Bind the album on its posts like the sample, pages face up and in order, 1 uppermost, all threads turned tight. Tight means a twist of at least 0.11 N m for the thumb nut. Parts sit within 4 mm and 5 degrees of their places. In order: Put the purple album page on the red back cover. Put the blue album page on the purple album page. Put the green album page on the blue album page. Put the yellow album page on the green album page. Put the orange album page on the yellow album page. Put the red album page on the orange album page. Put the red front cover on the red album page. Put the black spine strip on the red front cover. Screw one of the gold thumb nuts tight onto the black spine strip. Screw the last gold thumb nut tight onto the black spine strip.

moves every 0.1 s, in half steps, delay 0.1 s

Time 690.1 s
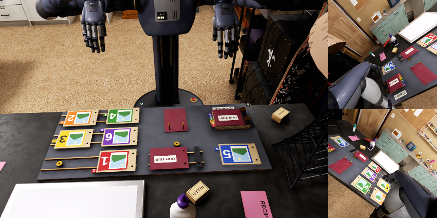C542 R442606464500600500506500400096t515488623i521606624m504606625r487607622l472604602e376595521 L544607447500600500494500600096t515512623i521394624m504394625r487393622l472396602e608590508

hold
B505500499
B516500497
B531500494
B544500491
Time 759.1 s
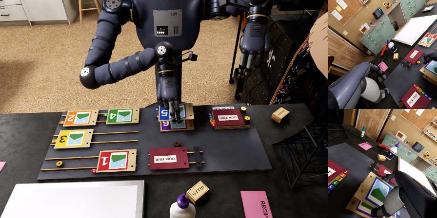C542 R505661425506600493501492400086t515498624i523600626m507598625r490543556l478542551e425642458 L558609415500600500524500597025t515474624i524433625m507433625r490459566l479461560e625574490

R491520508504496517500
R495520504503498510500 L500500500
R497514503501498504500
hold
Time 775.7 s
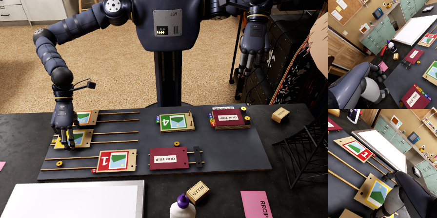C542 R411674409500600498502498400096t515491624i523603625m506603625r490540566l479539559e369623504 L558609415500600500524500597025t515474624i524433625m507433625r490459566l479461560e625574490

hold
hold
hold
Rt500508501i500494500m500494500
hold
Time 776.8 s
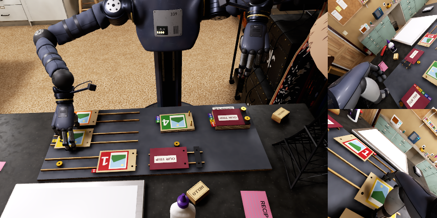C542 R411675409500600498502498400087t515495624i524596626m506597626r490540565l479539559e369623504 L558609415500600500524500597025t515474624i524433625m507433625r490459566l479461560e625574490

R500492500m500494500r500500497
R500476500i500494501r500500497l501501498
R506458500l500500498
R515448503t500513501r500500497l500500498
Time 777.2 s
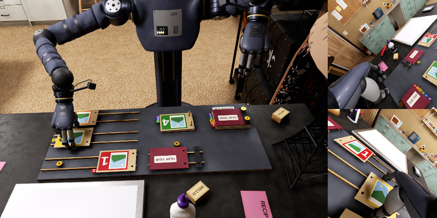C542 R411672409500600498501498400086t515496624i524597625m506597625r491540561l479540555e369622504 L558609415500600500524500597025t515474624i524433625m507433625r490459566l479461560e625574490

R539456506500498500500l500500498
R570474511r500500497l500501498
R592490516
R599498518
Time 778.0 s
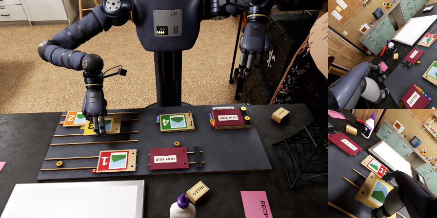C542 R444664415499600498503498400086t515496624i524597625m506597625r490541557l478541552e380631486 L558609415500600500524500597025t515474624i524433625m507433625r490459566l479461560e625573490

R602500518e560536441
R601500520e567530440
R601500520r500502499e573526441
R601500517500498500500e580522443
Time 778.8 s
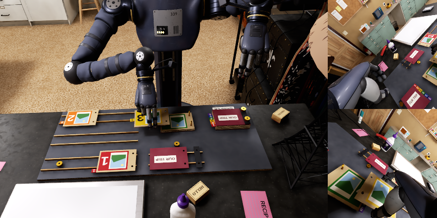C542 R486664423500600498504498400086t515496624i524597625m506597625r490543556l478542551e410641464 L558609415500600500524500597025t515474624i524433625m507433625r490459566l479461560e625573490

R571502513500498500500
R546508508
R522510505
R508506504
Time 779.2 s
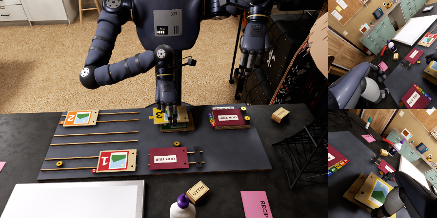C542 R502665425499600498505498400086t515497624i524597625m506597625r490543556l478542551e425643459 L558609415500600500524500597025t515474624i524433625m507433625r490459566l479461560e625573490

R503502500
hold
hold
hold
hold
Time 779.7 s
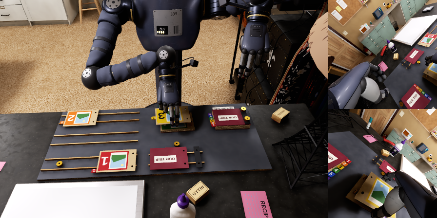C542 R503666426500600498505498400086t515497624i524597625m506597625r490543556l478542551e426644459 L558609415500600500524500597025t515474624i524433625m507433625r490459566l479461560e625573490

hold
R508502501
R517504501500502500500
R518504500
R516504500
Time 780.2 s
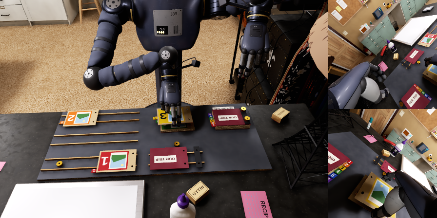C542 R506666426499600498504498400086t515497624i524597625m506597625r490543556l478542551e428644459 L558609415500600500524500597025t515474624i524433625m507433625r490459566l479461560e625573490

R508506501
R503508500
R500508500
R498508501
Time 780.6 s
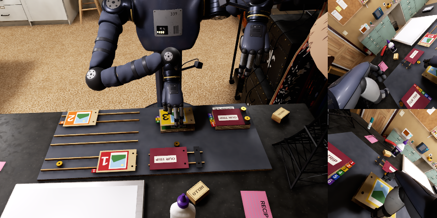C542 R507668426500600498504498400086t515497624i524597625m506597625r490543556l478542551e429645459 L558609415500600500524500597025t515474624i524433625m507433625r490459566l479461560e625573490

R498512501
R500514500
R500514500
R500514500e497500500
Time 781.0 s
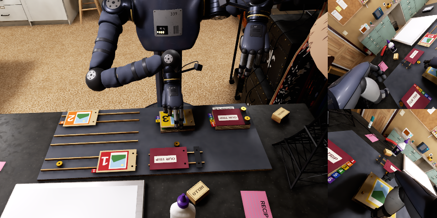C542 R507671426500600498504498400086t515497624i524597625m506597625r490543556l478542551e429646460 L558609415500600500524500597025t515474624i524433625m507433625r490459566l479461560e625573490

R500516500
R497514500500502500500
R500510500
hold
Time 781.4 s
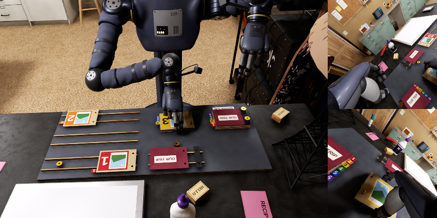C542 R507674426499600498504498400086t515496624i524597625m506597625r490543556l478542551e428647460 L558609415500600500524500597025t515474624i524433625m507433625r490459566l479461560e625574490

R501502502
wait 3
R500502500
hold
hold
Rt501506501i500497500m500497500
Rt500501500i500500501m500499500
Rt500498500i500502500m500502500
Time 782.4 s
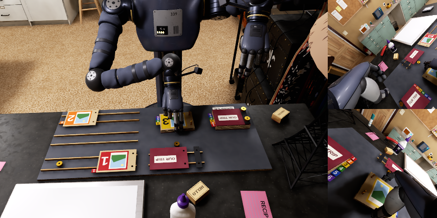C542 R507674426499600498504498400086t515496624i524597625m506597625r490543556l478542551e429647460 L558609415500600500524500597025t515474624i524433625m507433625r490459566l479461560e625574490

Rt500497500i500503500m500503500
Rt500496500i500503500m500504500
Rt500496500i500503500m500504500r500499502l500499501
Rt500498500r500497503l500500503
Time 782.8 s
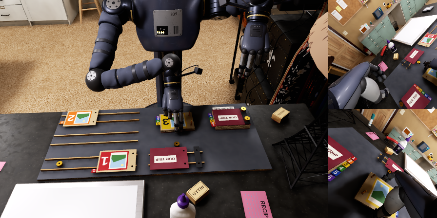C542 R507674426499600498504498400095t514492624i524602626m506601625r490543556l478542551e429647460 L558609415500600500524500597025t515474624i524433625m507433625r490459566l479461560e625574490

Rm500501500r500498506l500499504
R500490500t501501500r500499504l501497504
R500474500l501498505
R498456501r500501504
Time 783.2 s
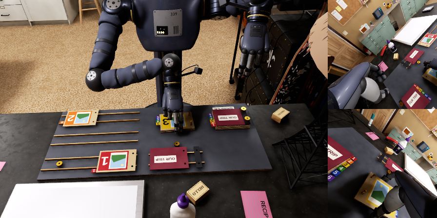C542 R507673426499600498504498400096t514491624i524602626m507603625r490540561l478540555e429647460 L558609415500600500524500597025t515474624i524433625m507433625r490459566l479461560e625574490

R496442501
R474446504r500500502l500500502
R440464506r500500502e447482506
R411484510r500499501e416488522
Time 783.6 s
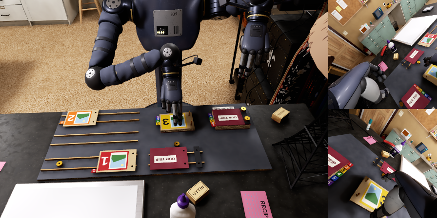C542 R505662426499600498504498400096t515491624i524602626m507603625r490541564l479539559e428643458 L558609415500600500524500597025t515474624i524433625m507433625r490459566l479461560e625574490

R400496512r500499501
R398502513
R400502512
R400500512
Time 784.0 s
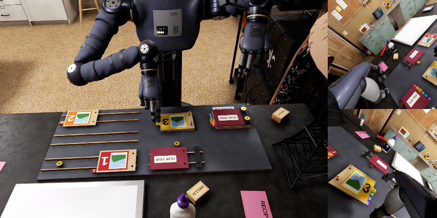C542 R484661428500600498504498400096t515491624i524602626m507603625r490540566l479539560e408641465 L558609415500600500524500597025t515474624i524433625m507433625r490459566l479461560e625574490

R400500512500502500500e404474569
R398502513
R398502513
R400500512
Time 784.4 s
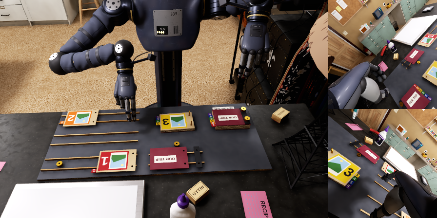C542 R459661431500600498503498400096t515491624i524602626m507603625r490540566l479539560e382634486 L558609415500600500524500597025t515474624i524433625m507433625r490459566l479461560e625574490

R400500512
R400500512
R398500510500502500500
R397500511
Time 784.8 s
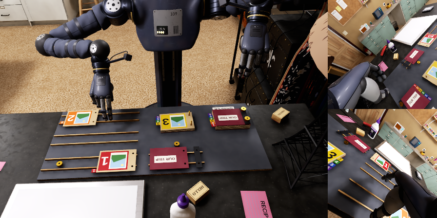C542 R440661434500600498503498400096t515491624i524602626m507603625r490540566l479539560e370624502 L558609415500600500524500597025t515474624i524433625m507433625r490459566l479461560e625574490

R398502513
R410510511
R426526508
R449538504
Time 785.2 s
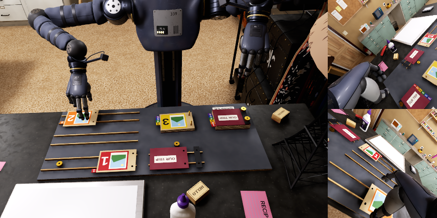C542 R418662436500600498502498400096t515491624i524602626m507603625r490540566l479539560e363606522 L558609415500600500524500597025t515474624i524433625m507433625r490459566l479461560e625574490

R476538502
R493528501
R500512500
R500504500
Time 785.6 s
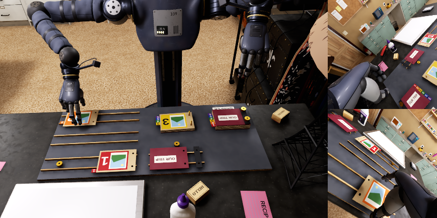C542 R411670437500600498502498400096t515491624i524602626m507603625r490540566l479539560e363602525 L558609415500600500524500597025t515474624i524433625m507433625r490459566l479461560e625573490

hold
hold
hold
R500510500
R501522502
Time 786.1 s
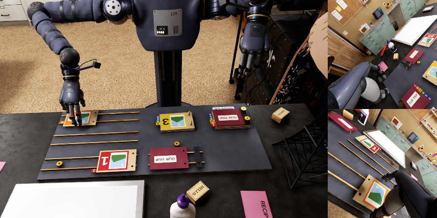C542 R411671437500600498502498400096t515491624i524602626m507603625r490540566l479539560e363602525 L558609415500600500524500597025t515474624i524433625m507433625r490459566l479461560e625573490

R500526500
R500522500
R500514500
hold
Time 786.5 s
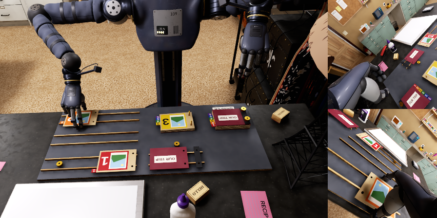C542 R411676437500600498502498400096t515491624i524602626m507603625r490540566l479539560e363604524 L558609415500600500524500597025t515474624i524433625m507433625r490459566l479461560e625573490

hold
Rt500507501i500498500m500496500
Rt500508501i500497500m500495500
Ri500497500m500495500
Rt500506500i500496499m500495500
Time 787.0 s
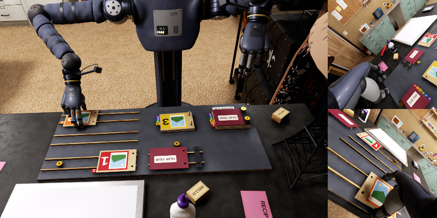C542 R411675437500600498502498400089t515495624i524599626m506599625r490540566l479539560e363604524 L558609415500600500524500597025t515474624i524433625m507433625r490459566l479461560e625573490

Rt500501500i500496500m500499500
Rt500505501i500500501m500498500
Rt500510502i500499501m500496500r500501498l500500498
Rt500515502i499496501m500495500r500500497l501500497
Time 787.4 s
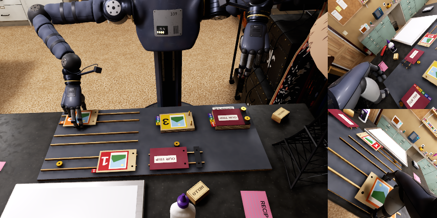C542 R411675437500600498502498400088t515496624i524599626m506598625r490540565l478539559e363604524 L558609415500600500524500597025t515474624i524433625m507433625r490459566l479461560e625573490

R500498500
R500484500i500495501m500494501r500500497l501501497
R502466499r500500497
R512454498t500512501m500493500l500500498
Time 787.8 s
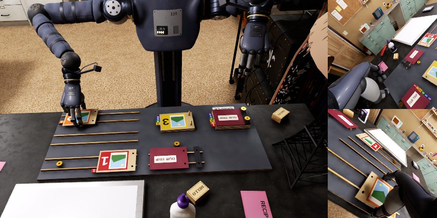C542 R411673437500600498502498400086t515498625i524599626m506598625r490540562l479540556e363604524 L558609415500600500524500597025t515474624i524433625m507433625r490459566l479461560e625573490

R524450498r500500497l500500498
R554464493
R582482488i499494501r500501497l500501498
R596494487e518586422
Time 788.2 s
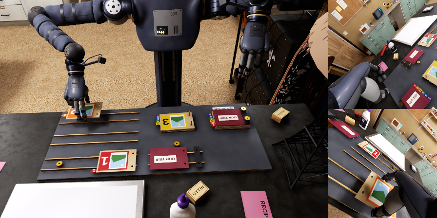C542 R420664436500600498502498400086t515498625i524598626m507598625r491540559l479540554e363606522 L558609415500600500524500597025t515474624i524433625m507433625r490459566l479461560e625573490

R600498488500498500500e531584410
R603500489r499501499l500501498e542580404
R603500489
R602500487
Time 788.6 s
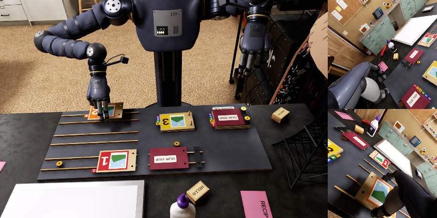C542 R442664433500600498503498400086t515497624i523598626m507598625r490541557l478541552e370624503 L558609415500600500524500597025t515474624i524433625m507433625r490459566l479461560e625574490

R600500488500498500500i500495501r500501499
R600500488
R602500487
R602500487
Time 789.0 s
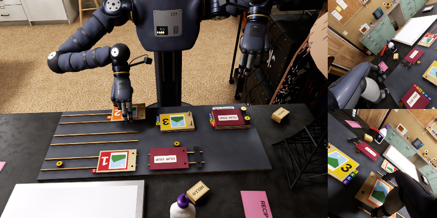C542 R467664430500600498504498400086t515497624i524598626m507598625r490542556l478541551e392640478 L558609415500600500524500597025t515474624i524433625m507433625r490459566l479461560e625574490

R600500488500498500500e592520432
R600500488e593512439
R600498488e595510448
R593500489e590506458
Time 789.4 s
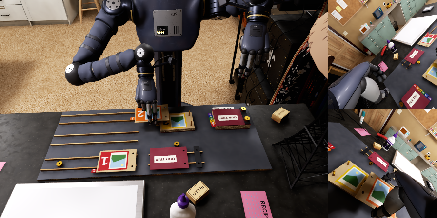C542 R486664428500600498504498400086t515497624i524598626m507598625r490542556l478541551e407643467 L558609415500600500524500597025t515474624i524433625m507433625r490459566l479461560e625574490

R582500491
R557504493
R533508496499498498500
R514508498
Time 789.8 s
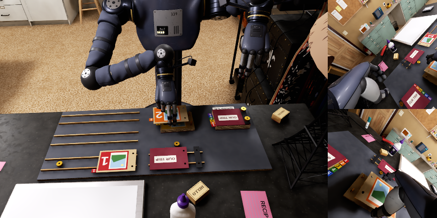C542 R502665426499600498505498400086t515497624i524598626m507598625r490542556l478541551e424644460 L558609415500600500524500597025t515474624i524433625m507433625r490459566l479461560e625574490

R504504502
hold
R500500500
hold
hold
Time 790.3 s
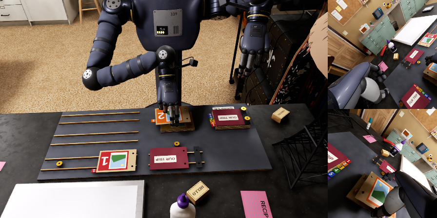C542 R503666426500600498505498400086t515497624i524598626m507598625r490542556l478541551e426645460 L558609415500600500524500597025t515474624i524433625m507433625r490459566l479461560e625574490

hold
R508502501501500502500
R517504501
R520506502500502503500
R517506501500502503500
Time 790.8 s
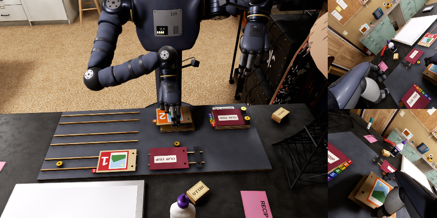C542 R505666426499600498505498400086t515497624i524598626m507598625r490542556l478541551e428645459 L558609415500600500524500597025t515474624i524433625m507433625r490459566l479461560e625574490

R508506501
R503506500
R500508500
R500508500
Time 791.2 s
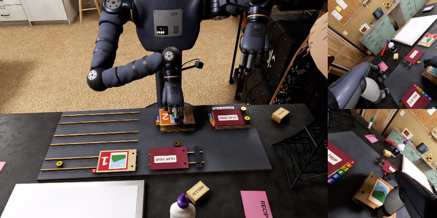C542 R507668426498600498504498400086t515497624i524598626m507598625r490542556l478541551e431646459 L558609415500600500524500597025t515474624i524433625m507433625r490459566l479461560e625574490

R500512500
R498518501
R498520501
R497518500
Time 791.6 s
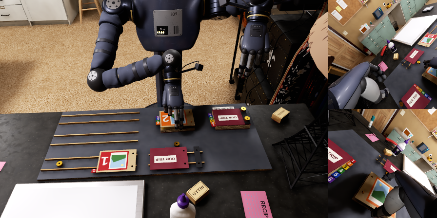C542 R507671426498600498505498400086t515497624i524598626m507598625r490542556l478541551e430647460 L558609415500600500524500597025t515474624i524433625m507433625r490459566l479461560e625574490

R499512498
R502506499
hold
R501502502
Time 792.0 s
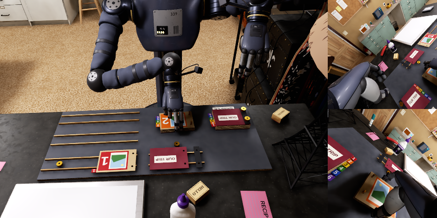C542 R507673426498600498504498400086t515497624i524598626m507598625r490542556l478541551e430648461 L558609415500600500524500597025t515474624i524433625m507433625r490459566l479461560e625574490

hold
Rt502512502m499493501
R500500500
hold
hold
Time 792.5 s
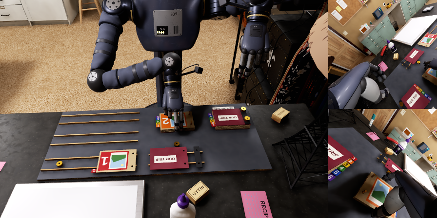C542 R507673426498600498504498400086t515497625i524598626m506598625r490542556l478541551e430648461 L558609415500600500524500597025t515474624i524433625m507433625r490459566l479461560e625574490

hold
Rt500506500i500497500m500497500
Rt499500500i500500501m500499500
R500502500t500498500i500502500m500502500
Rt500497500i500503500m500503500
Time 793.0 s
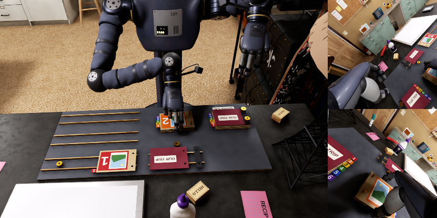C542 R507673426498600498505498400088t515496624i524600626m506598625r490542556l478541551e430648461 L558609415500600500524500597025t515474624i524433625m507433625r490459566l479461560e625574490

Rm500503500
hold
R500490500t500499500r500499501l500499501
R500472500t500498500m500501500r500497503l501497503
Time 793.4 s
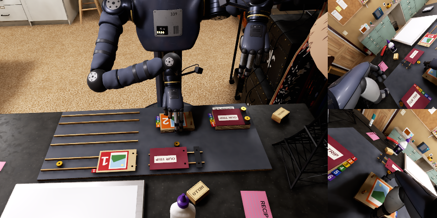C542 R507673426498600498504498400093t515493624i524602626m506601625r490542556l478541551e430648461 L558609415500600500524500597025t515474624i524433625m507433625r490459566l479461560e625574490

R496452498r500498506l500499504e501474483
R489440493i500501500l500499503
R471448475r500500503l500501504
R444474453r500500502
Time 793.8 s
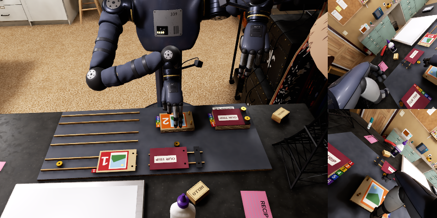C542 R506664425498600498504498400096t515492624i524602626m506602626r490540561l478540554e430644458 L558609415500600500524500597025t515474624i524433625m507433625r490459566l479461560e625574490

R423492437r500500502l500500503
R415498433502502499500t500499500r500500502
R416500432r500500502
R417502434499502498500r500500502l501500501e440484519
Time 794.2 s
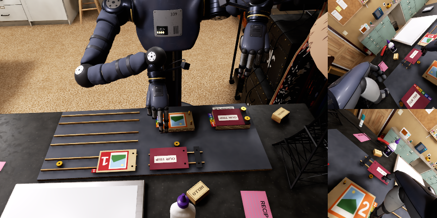C542 R489661411499600499504499400096t515491624i524601626m506602626r490540564l478540558e415640461 L558609415500600500524500597025t515474624i524433625m507433625r490459566l479461560e625574490

R417502434e446482520
R417502434l501500501e455484518
R417502434499502498500e463486515
R417500434e469486513
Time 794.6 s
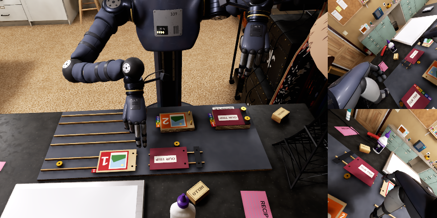C542 R471661396499600499503499400096t515491624i524601626m506602626r490540566l479540559e405636464 L558609415500600500524500597025t515474624i524433625m507433625r490459566l479461560e625574490

R424510438
R436526447
R456538464
R479538484
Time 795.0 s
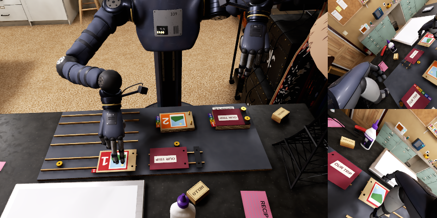C542 R456665383500600499502499400096t515491624i524601626m506602625r490540566l479539559e401635467 L558609415500600500524500597025t515474624i524433625m507433625r490459566l479461560e625574490

R495528497
R500514500
hold
hold
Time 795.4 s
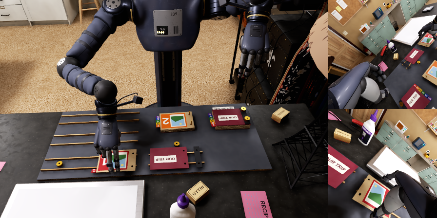C542 R454670382500600498502498400096t515491624i524601626m506602626r490540566l479539559e401637467 L558609415500600500524500597025t515474624i524433625m507433625r490459566l479461560e625574490

hold
R501512502
R500522500
R500526500
